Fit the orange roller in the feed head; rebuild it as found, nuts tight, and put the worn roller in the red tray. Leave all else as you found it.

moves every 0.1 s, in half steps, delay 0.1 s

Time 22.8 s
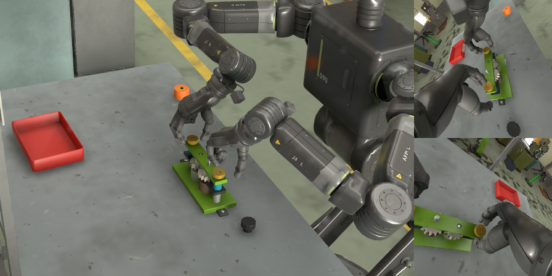C535 R504752611500600500402500482038t515520624i523573625m506574625r490540566l479539560e498705689 L524744573500600500568500427045t515483625i524423625m506423626r490460566l478461559e599725515

L482516524500530500500
L489532517500518500500
L497542508
L500530502
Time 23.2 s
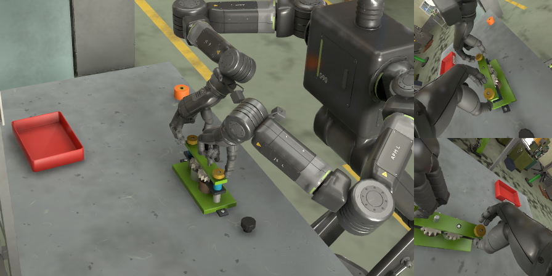C535 R503752612500600500402500482038t515520624i523573625m506574625r490540566l479539560e498705689 L520748577500600500551500414045t515483625i524423625m506423626r490460566l478461559e593727519

hold
L502500502
hold
hold
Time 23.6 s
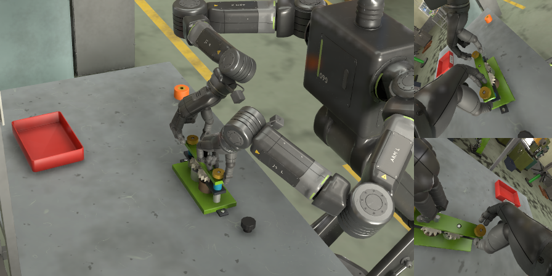C535 R504752611500600500402500482038t515520624i523573625m506574625r490540566l479539560e498705689 L520752577500600500551500414045t515483625i524423625m506423626r490460566l478461559e594729520

hold
hold
L500496502
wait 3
R502498502500494500500t500506500i500495500m500495500 L500498502500494500500t500494500i500506500m500506500
R502498500500488500500t500512500i500490500m500489500 L500498502500488500500t500488500i500512500m500512500e505494494
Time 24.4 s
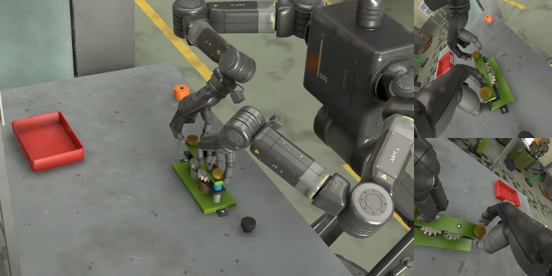C535 R504752611500600500402500481038t515520624i523573625m506573625r490540566l479539560e498705689 L520752577500600500551500414044t515483625i524424626m506424626r490460566l478461559e594729520

R502498500500488500500t500512500i500489500m500488500 L502500500500488500500t500488500i500513500m500513500
R502498502500490500500i500492500 L502498500500490500500t500488500i500513500m500512500
R502498502498490500500t501507497i500500499m500499498r500500499l500501499 L502498500500490500500t500501500i500506500m500503500
R502500502498484500500t502519493i499495497m500494495r500500497l500500498 L500500500500484500500t501493498i499503499m500505498
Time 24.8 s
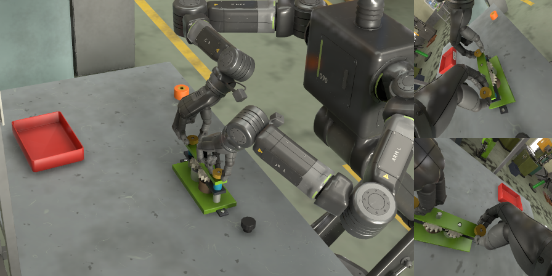C535 R504752611500600500404500473023t515527625i524565626m506565626r490540566l479539560e498705691 L520752577500600500558500418023t515474626i525437626m507435627r490460566l478461559e595728519

R502500502500456500500t503529488i498489495m499488493l500500497 L502502500498454500500t502480493i498507496m499510494r500500498l501499498
R500498500500426500500t502527489i498488496r500500497l501500497e506490576 L502500500498424500500t503469488i497512495m499515493r500500497
R500496500500416500500t501528489i498486496m500486495r500500497 L502498500500416500500t504468487i497514494m499516492r500500497l501500497
R498496500498424500500r500500497l501501498 L500498500502426500500t503470488i497515495r500500497l500500498
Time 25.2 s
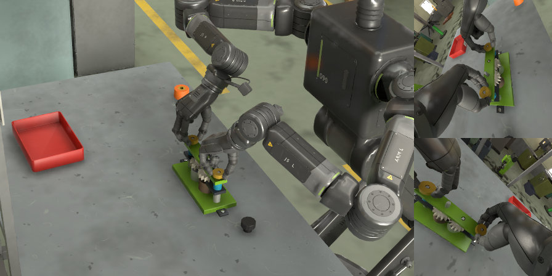C535 R504752612500600500419500441020t517530624i524565624m505565624r490540562l479539556e499704700 L520752577500600499583500445020t515471624i524437625m506435626r490460564l479460558e597728517

R498496500498438500500r500500497l500500498 L500498500500440500500r500500497l500500498
R500496500498452500500i498487496r500500497l500500498 L500498500500452500500r500500497l500500498
R500496500500472500500 L500498500500470502500r500500497l501499498
Rr500501498l500501498
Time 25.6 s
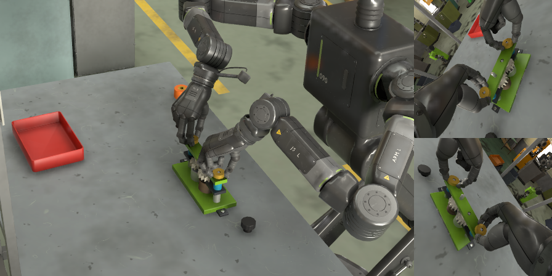C535 R504752612500600500447500415020t516530624i524565625m506565625r491540559l479539554e501704710 L520752577500600500598500479020t515471624i523437625m506436625r490460561l479460555e596730519

Lr500499497l500499498
hold
Rt500528489r499501499l500501499
Rt500515495i499493498m500493497r500500499 Lt501484496i499507498m500508497
Rt501500500i500499500m500499500r500500501l500500501 L502496500t500499500i500500501m500501500r500500501l500500501
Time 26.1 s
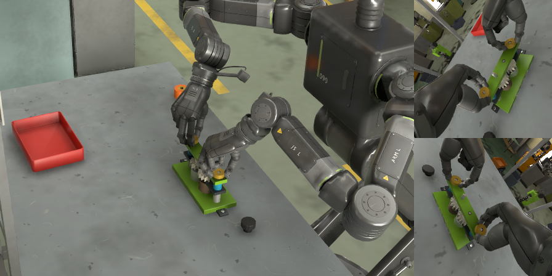C535 R504752612500600500451500413020t516530624i524565625m506565625r490541557l479541552e501704711 L520752577499600500599501484020t515471624i523437625m506436625r490459557l479459552e596730519

R502496500t500499500i500501500m500501500r500500501l500499501 Lt500501500i500499500m500499500
R502496500t500499500i500502500m500502500 L502496500t500501500i500499500m500499500
Rt500499500i500502500m500502500 Lt500501499i500498499m500498499
R502494500t500499500i500503500m500503500 L502494500t500502499i500497499m500497499
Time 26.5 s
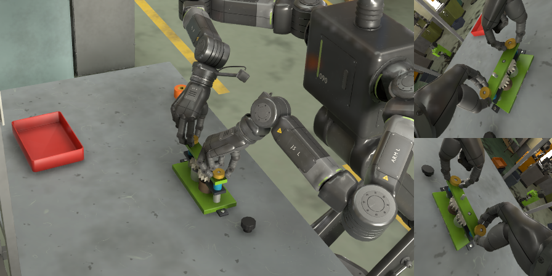C535 R504752611500600500451500413025t517527624i524567625m506567625r490541558l478540553e501704711 L520752577499600500599501484025t515474625i524435626m506434626r490459558l478459553e596730519

Rt499491500i500508500m500508500r500500502l500500502 L499496508t500507500i500492500m500492500r500500502l501501502
Rt498490500m500507500r500498503l501499504 L492500521t500508500i500491500m500492500r500502503l501502503
R494500501t499493500r500499506l500499503 L476502530t500506500r500501506l500502503
R480500500t499498500 L459500532t500502500l500501503
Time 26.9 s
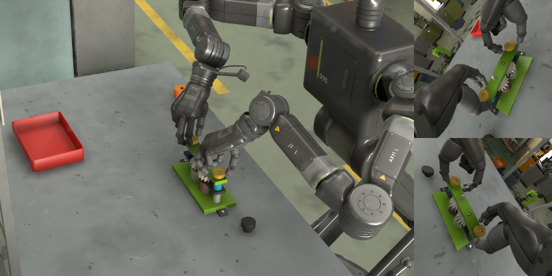C535 R503751611500600500451500413041t515518624i524574625m506574625r490540561l479539555e501704711 L519752579499600500599501484040t515481624i524427625m506426625r491460561l479461556e594730520

R467502489t500501500l500500502 L449498516
R459500471r500500502e494498474 L449496490t499497500r500500502l500500502
R470498454r500500502e490494457 L467498465500500500500
R495496444l501500502e489496447 L496498448t495497500l500500501
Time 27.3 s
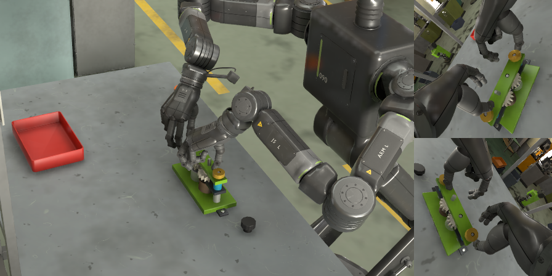C535 R496752608500600500451500413043t514517624i524575625m506575625r490540565l478539558e501704709 L509752582500600500599500484042t519482625i524425625m506425625r491460565l479461558e586730524

R524498454e492500453 L526500452r499499501
R550498476t503502500e495502470 L550498474t495503500
R557498505t505500500e500504498 L555500505t497506500
R545500536t505496501e504502528 L543500536t500508500
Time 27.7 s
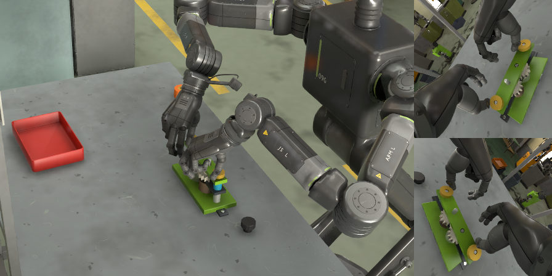C535 R500752600500600500451500413036t512524623i524575625m506575625r490540566l479539559e499703700 L513752574499600500599501484036t511475624i524425625m506425625r490460566l478461559e592729521

R515500553t504493501 L514498551t503508501
R481500554t501492501 L481498554t507504501
R457500532t498492501 L457498532t509498501
R446502501t494495500 L448500498t508492500
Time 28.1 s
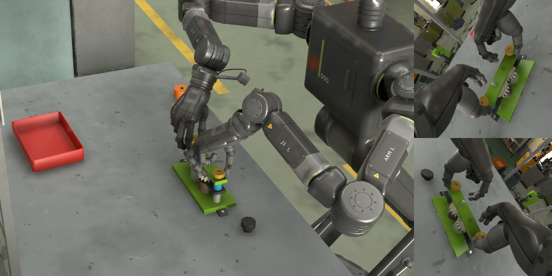C535 R502751608500600500451500413043t523517625i524575625m506575625r490540566l479539559e500703707 L514752582500600500599500484052t513492624i524425625m506425625r490460566l478461559e589730522

R459500469t492501500 L463500465t503489500
R488500449t493507499 L491500447t498490499
R522498452t497509499 L524498450t495494499
R550496472t502510500 L550500470t493499500
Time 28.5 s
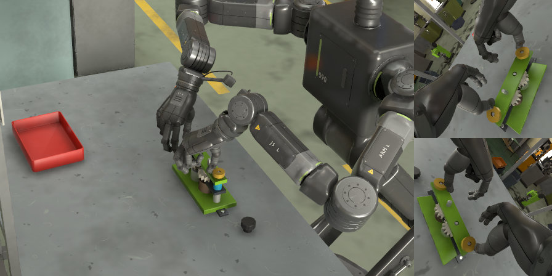C535 R495752603500600500451500413048t509512624i524575625m506575625r490540566l479539559e500704704 L508752577500600500599500484037t522476624i524425625m506425625r490460566l478461559e587729524

R556496503t507507500e500496498 L556500503t493505501
R549498534t510500501e504498526 L547500536t496511502
R519500553t508494502e508498545 L519500553t501514502
R482502554t504490502e510502549 L485500557t508511502
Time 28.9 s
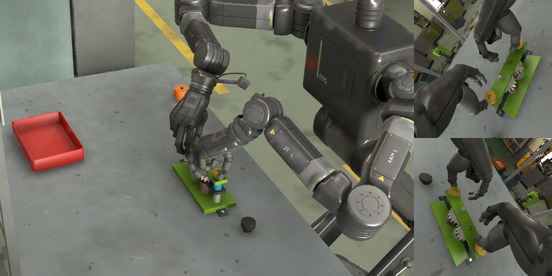C535 R504751603500600500451500413032t517528623i524575625m506575625r490540566l479539559e499703702 L516752576499600500599501484040t505479623i524425625m506425625r490460566l478461559e593730520

R457502534t499489502e507500532 L457498536t512503501
R444504503t494491501e500498502 L446498501t510494501
R456502474t490498500 L461500465t504490500
R484500451t490507500 L489500445t499489500
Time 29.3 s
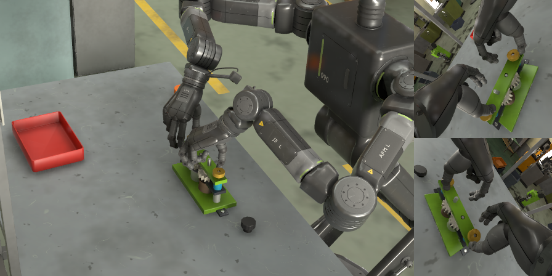C535 R497752608500600500450500413053t520507625i524575625m506575625r490540566l479539559e501703708 L509752582500600500599500484050t521490625i524425625m506425625r490460566l478461559e586730525

R520498450t495511499 L522500448t495492499
R549496468t501511499 L549502468t492498500
R558496501t507509500 L558502501t491506501
R551498534t510502501 L549502534t494513502
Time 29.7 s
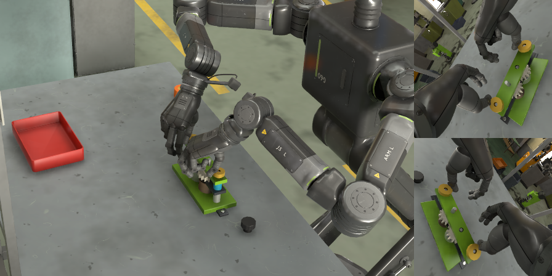C535 R499752600500600500451500413036t506524622i524575625m506575625r490540566l479539559e499703700 L512751574499600500599501484028t516467622i524425625m506425625r490460566l478461559e591729521

R521500552t509494502 L521500554t500517502
R485502556t505489502 L485498557t507513502
R457502536t500487502 L459498536t511504501
R442502505t494488501e500494504 L448498500t510495501e473490510
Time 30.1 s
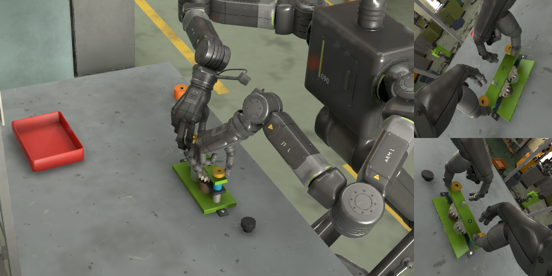C535 R503751608500600500451500413037t525522624i524575625m506575625r490540566l479539559e500703707 L515752582500600500599500484054t511493624i524425625m506425625r490460566l478461559e589731523

R453500472t490496500 L461500467t505490500e499486494
R484500449t490505500 L487500445t500488500
R520498450t495510500 L519500446t494490499
R549498468t500511500 L549502466t491497500
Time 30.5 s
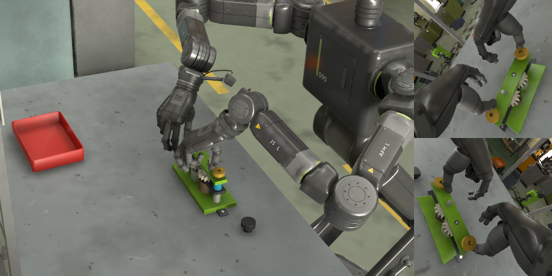C535 R495752604500600500451500413051t509509624i524575625m506575625r490540566l479539559e500702704 L508751578500600500599500484038t525478624i524425625m506425625r490460566l478461559e587729523

R558496499t507510500 L558502499t489505500
R551498532t512503501 L549502534t492514502
R523500552t512494502 L523502554t498519503
R487502555t507488502 L487500557t506517503
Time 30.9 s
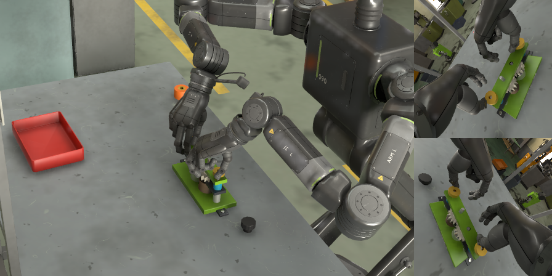C535 R503751602500600500451500413029t512531622i524575625m506575625r490540566l479539559e499703702 L515751575499600500599501485031t506471622i524425625m506425625r490460566l478461559e593729520

R459504538t500486502 L461498537t513507502
R444504507t495488501 L448498502t513496501
R454502474t491494500 L459500467t508489500
R482500449t490504500e490494455 L485500447t501486500
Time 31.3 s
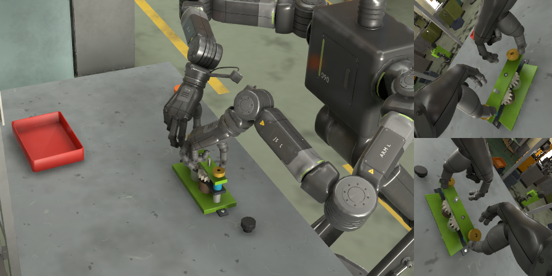C535 R498751608500600500450500413053t522507625i524575625m506575625r490540566l479539559e501703708 L510751582500600500599500484055t521494625i524425625m506425625r490460566l478461559e586730525

R518498448t493511500 L519500446t494488499
R547496466t499514500 L549502466t492496500
R560496499t506512500 L558502499t491504501
R551498536t510503500 L549502536t495511502
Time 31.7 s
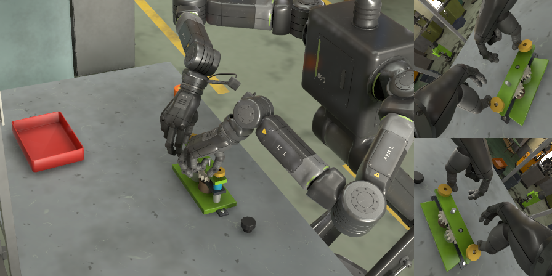C535 R498751601500600500451500413040t506520623i524575625m506575625r490540566l479539559e499702700 L510751574500600500599500484030t518470622i524425625m506425625r490460566l478461559e591729521

R519500557t507496501 L519498557t500511502
R479500554t503494501 L481498558t505506501
R452500530t500494501 L454498530t505500500
R444502497t496498500 L447500492t502496500
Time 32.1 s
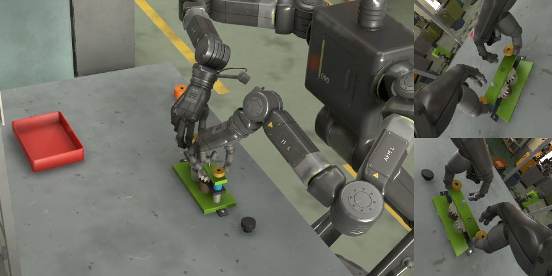C535 R502751609500600500451500413043t521517625i524575625m506575625r490540566l479539559e500703707 L514751583499600500599501484047t514487625i524425625m506425625r490460566l478461559e589730523

R463500465t496503500 L467500461t501496499
R495498446t498504500e490494455 L495500444
R526496454t499503500 L528498453t497499500
R550494478t501502500 L552498477
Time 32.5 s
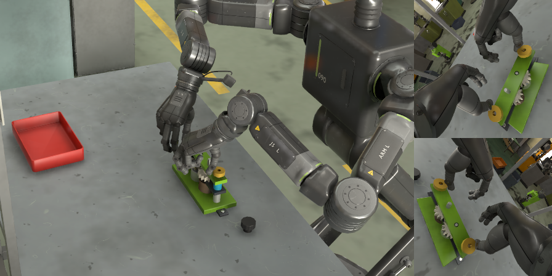C535 R495751604501600500451500413042t513518625i524575625m506575625r490540566l479539559e500703704 L507751577500600500599500484040t517479624i524425625m506425625r490460566l478461559e587729523

R553496510 L561496505t499503501e534498479
R539498539t502497500 L556496523t501503500e525498486
R517500555t501495500 L538496525
R499498558 Lt501500500
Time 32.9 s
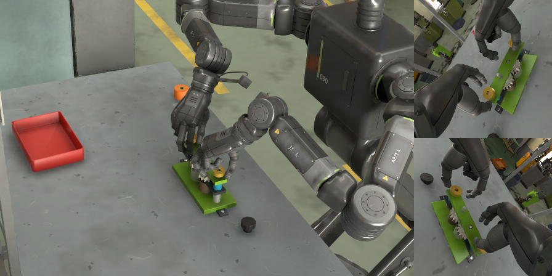C535 R504751603500600500451500413038t516522624i524575625m506575625r490540566l479539559e499703702 L518751575499600500599501484042t514482624i524425625m506425625r490460566l478461559e595729519

R494498545t498497500 L504500504
R496496522t498499500
Rt499500500 L502498500
hold
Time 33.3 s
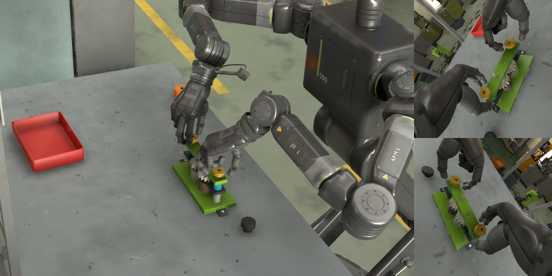C535 R503751612500600500451500413043t515517624i524575625m506575625r490540566l479539559e501703711 L520751577500600500599500484042t515482624i524425625m506425625r490460566l478461559e595729519

Rt500501500
hold
hold
L495498514
L486498527
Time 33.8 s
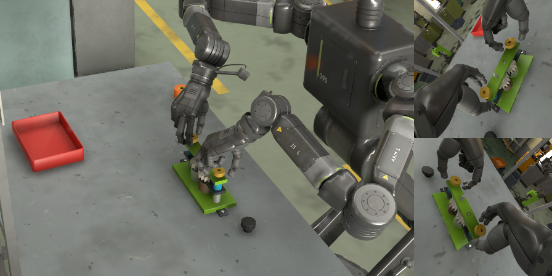C535 R504751611500600500451500413042t515518624i524575625m506575625r490540566l479539559e501702711 L520751577500600500599500484042t515482624i524425625m506425625r490460566l478461559e595729519

L469498533
L454498526
L448498504
L456498478
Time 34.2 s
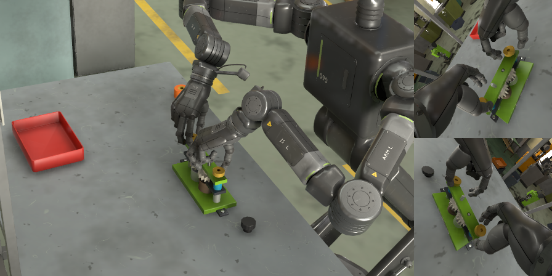C535 R504751611500600500451500413042t515518624i524575625m506575625r490540566l479539559e501702711 L514751583500600500599500484043t516483625i524425625m506425625r490460566l478461559e588730523

L482498455
L512498449t496501500
L539498465
L555500489t499505500
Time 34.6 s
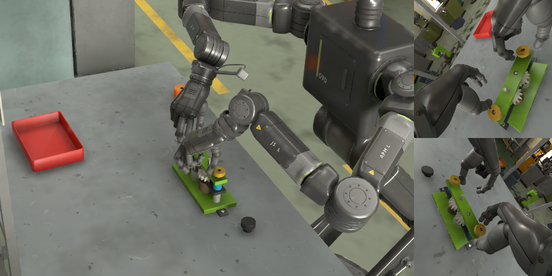C535 R503751612500600500451500413042t515518624i524575625m506575625r490540566l479539559e501702711 L508751578500600500599500484038t516478624i524425625m506425625r490460566l478461559e588729522

R504498502 L559498511t501505500
L550496524t503504500
L530496518t502501500
Lt501499500
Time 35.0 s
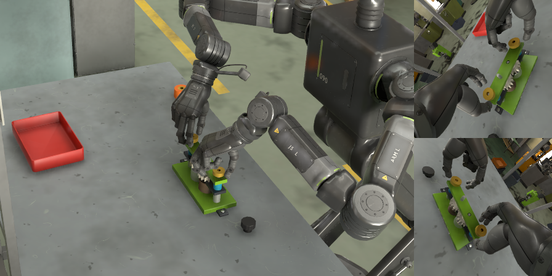C535 R504751611500600500451500413042t515518624i524575625m506575625r490540566l479539559e501702711 L519751576499600500599501484043t514483624i524425625m506425625r490460566l478461559e595730519

hold
hold
hold
R502498500498494500500t500505500i499495500m500495500 L504498502500494500500t501495500i500505500m500505500
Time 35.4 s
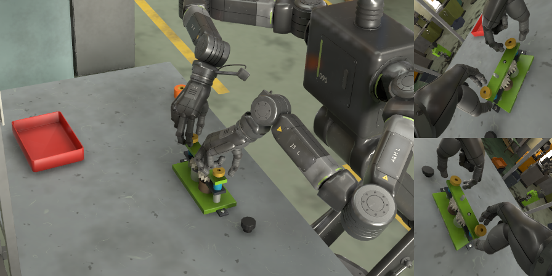C535 R504751611500600500451500413042t515518624i524575625m506575625r490540566l479539559e501702711 L520751577500600500599500484042t514482624i524425625m506425625r490460566l478461559e595730519

R502498500498488500500t500511500i499490500m500489500 L504498502500490500500t501490500i500511500m500511500
R500498502500488500500t500512500i500489500m500488500 L502498502500490500500t500489500i500511500m500512500
R500498502500490502500t500511500i500489500m500488500 L502498502500492500500t500490500i500512500m500512500
R502498500500492500500t500501499i500499500m500499499 L502498502500492500500i500501500m500501500
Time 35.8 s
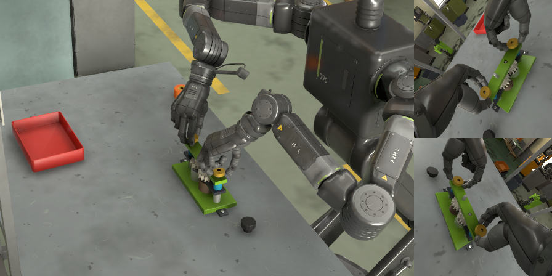C535 R504751611500600500456500410025t515527624i524567625m507566626r490540566l479539559e502703712 L520751577500600500599500489025t515474624i524434625m506433626r490460566l478461559e595730519

R504498500500490500500t501508497i499497498m500497497r500500498l500500499 L504500502498488500500t501494498i499503498m500504497r500500499
R504498502500470500500t502517494i498494497m499494496r500500497l500500497 L504500500498468498500t502485495i498506497m499508495r500500497l501499498
R502498502500446500500t502521493i498491497m499491496 L502500500500446500500t503480493i498511497m499512495e465502519
R502498500500428500500r500500497l501500497 L502498502500430500500i498511497r500500497l501499497
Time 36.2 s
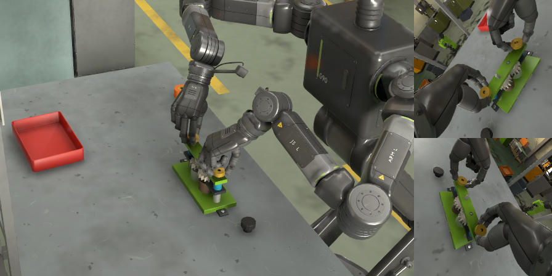C535 R504751611500600500462500407023t515528624i524566625m507565625r490540565l479539559e502703713 L520751577500600500600500496023t515472624i524435625m506434626r490460566l478461559e592730521

R502498500500422500500t502520494i499489497m500489496r500500497 L502498502500422500500t501480494i498512497m500513496r500500497e443492533
R502498500500420500500t502519494r500500497l501501498 L502498502500420500500t501481494r500500497l500500498e438464529
R502496500498420500500m500490497r500500497l500500498 L502498502500422500500r500500497l500500498e438438521
R504496500498428500500t502520494l500500498 L502498502500430500500e441418517
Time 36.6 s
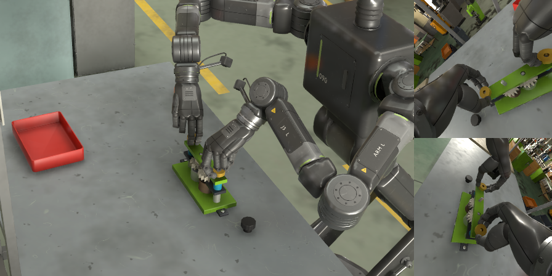C535 R504751611500600500518500402021t515529624i524566625m506564625r491540561l479539555e502704712 L520751577500600500586500551021t516471624i524436625m506435626r490460562l479460555e582728526

R502496500498440500500r500501497l500500498 L504498502500442498500m500512495r500499497l500499498e451406512
R502492500500464502500 L504494500500464498500e470422507
R504490502500486502500 L504490500
R504490502r499501499l500501499 L504490500500498500500t500480493r500499498l500499498e496482502
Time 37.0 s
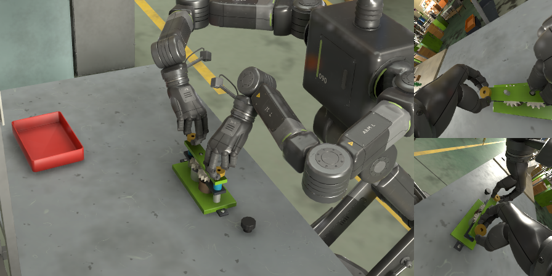C535 R503751611500600499555499416021t515529624i524565625m506564625r491540558l479540552e500706706 L520751577500600500561500580021t516471624i524436625m506435626r490459559l478460553e573712529

Le498490500
hold
Rr500501499l500501499 Lr500499499
hold
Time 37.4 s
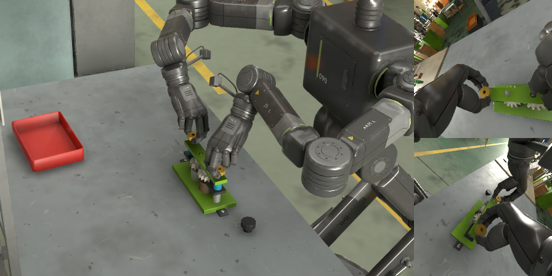C535 R504750612500600500557500418021t515529624i524565625m506564625r490541557l479541551e500706706 L520750577500600500558500581021t515471624i524436625m506435626r490458557l478458551e572709529

hold
hold
R506498497
hold
hold
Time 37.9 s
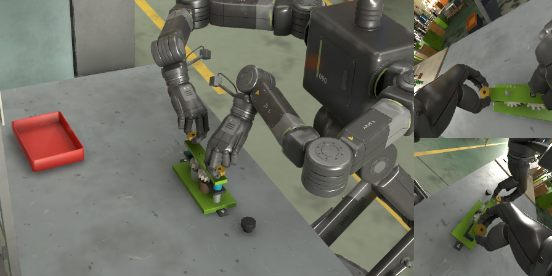C535 R504750611500600500557500418021t515529624i524565625m506564625r490542556l478542551e500706705 L520750577500600500558500581021t515471624i524436625m506435626r490457556l478458551e572709529

hold
R498470496 L498472498e498464498
R487448493500502500500 L491450493500502500500e498434498
R473452486500514500500 L477452484500512500500e509440487
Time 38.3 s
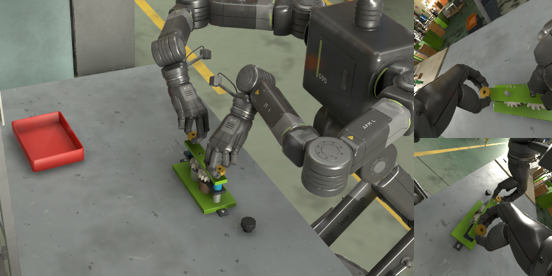C535 R504748611500600500557500418021t515529624i524565625m506564625r490542556l478542551e500705705 L520748577500600500558500581021t515471624i524436625m506435626r490457556l478458551e572707529

R458478483500528500500 L462476475500524500500e517470485
R442492477500538500500 L445490467500534500500
R431496472500542500500 L434494459500538502500
R429498470500542500500 L430496458500538502500
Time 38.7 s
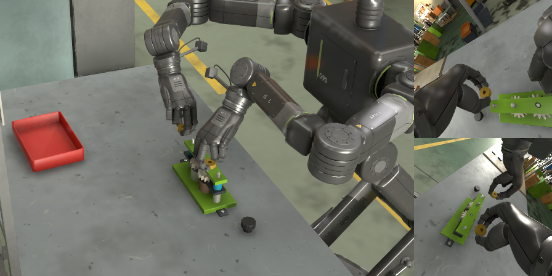C535 R495742608500600500542500409021t515529624i524565625m506564625r490542556l478542551e499702703 L512742573501600500570500572021t515471624i524436625m506435626r490457556l478458551e575699526

R429496470500542502500e496488476 L430498458500538502500
R434498474500540502500e496486474 L434500459500540502500
R438502475500540502500e498490478 L441504463500540502500
R444508477498542500500e498494480 L445510469500540502500
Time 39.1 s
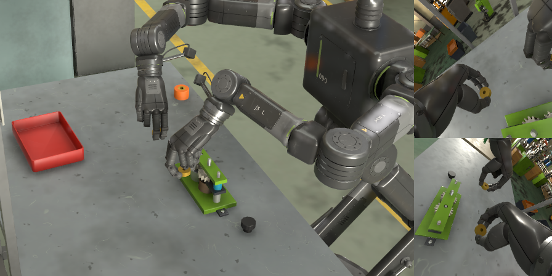C535 R480742602500600500514500401021t515529624i524565625m506564625r490542556l478542551e499700698 L498742564501600500587500550021t515471624i524436625m506435626r490457556l478458551e578700523

R450514478498542502500 L451518472500538500500
R454522482500540502500 L455530472500534500500
R456532482500534502500 L456542474500528502500
R456560482500522500500 L460566475500516502500e489532511
